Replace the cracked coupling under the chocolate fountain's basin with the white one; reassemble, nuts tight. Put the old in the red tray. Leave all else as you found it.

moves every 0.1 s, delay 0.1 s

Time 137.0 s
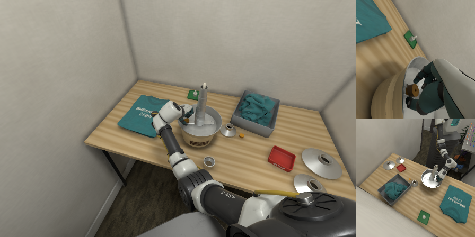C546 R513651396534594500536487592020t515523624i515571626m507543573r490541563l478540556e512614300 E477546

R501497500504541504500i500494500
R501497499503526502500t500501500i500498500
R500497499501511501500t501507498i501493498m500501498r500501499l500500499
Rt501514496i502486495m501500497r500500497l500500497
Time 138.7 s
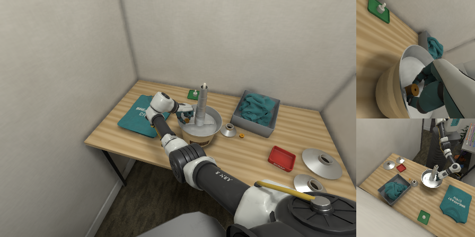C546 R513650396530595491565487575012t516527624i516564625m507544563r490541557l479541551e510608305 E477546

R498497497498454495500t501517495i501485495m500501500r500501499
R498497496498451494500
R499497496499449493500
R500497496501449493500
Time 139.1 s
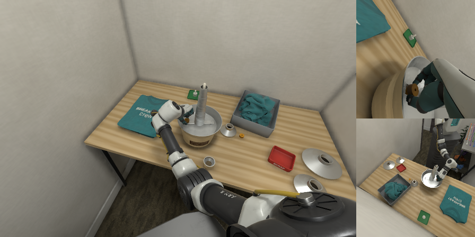C546 R513650396536593507513487598012t516527624i515564625m507545563r490542556l478541551e515619295 E477546

R501497495503449493500t500516495r500501500l500501500
R501497495504450493500
R502497496504452494500
R502497496504455496500t500514496i503486495
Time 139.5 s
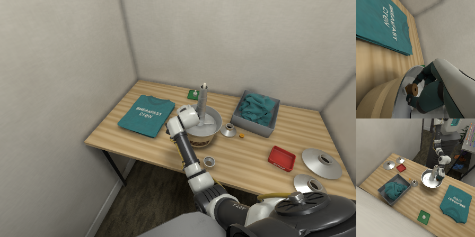C546 R513650396528588537439487578012t517528624i515564625m507545563r490543556l478542551e532628285 E477546

R502497497503466497500t500506499i501494499
R501496498502481499500t500499500i500501500
R499497500499505501500t499497500i499503500
R497498501497527503500t499495500i500504500
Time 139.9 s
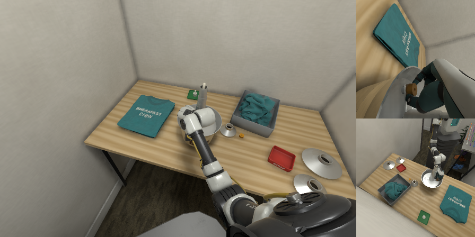C546 R513650395518586547418486555014t518527624i515566626m507545563r490543556l478542551e542628286 E477546

R496499501496542504500t499496500
R496499501496548505500t499498500i500503500m500499502r500499501l500499501
R497498502497550506500m500499505r500500503l500498503
R499499503498552506500t499500500m500498507r500499504l501498506
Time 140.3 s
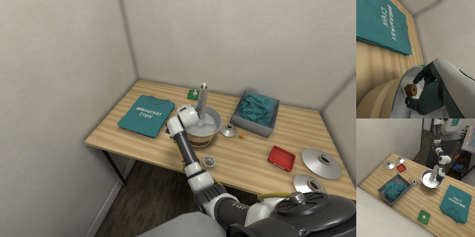C546 R513650396534591525469486594020t516523624i515570625m507544565r490542557l478541552e524626287 E477546

R500499503499553506500m500499507r500499503l500499503
R500498502500554506500m500500506r500497504l500500502
R501497501502553506500t499504500i500495500m499500505r500498506l500499504
R501497501503549505500l501499504
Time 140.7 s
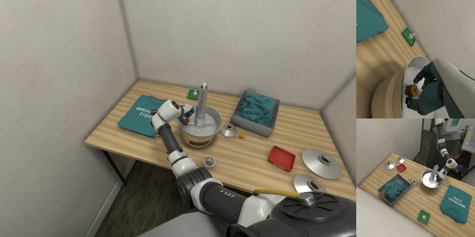C546 R513650396535594501533487594020t516523624i515571625m507543572r490540562l478540556e515618295 E477546

R501497500503544504500t499504500i500495500
R501497499503529502500t500501500i500498500
R501497498501511501500t501506499i501493498m500501499r500501499l500500499
R500499498499487499500t502514497i502487496m500500497r500500497l500500497
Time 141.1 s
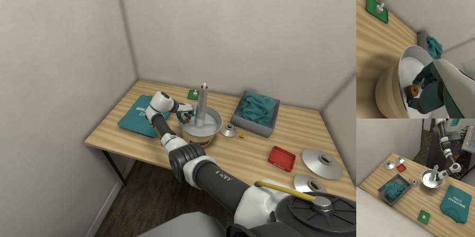C546 R513650396527596489574486565014t514525624i515566625m506543574r490540566l479539559e509604309 E477546

R499498498497468497500t503519495i503482494l501500497
R498499496497456495500t502519494m500500497r500500497
R498499496498451494500t501520494i502483494m500500497r500500497l501501498
R498499496499450493500i502482494m500500497l500500498
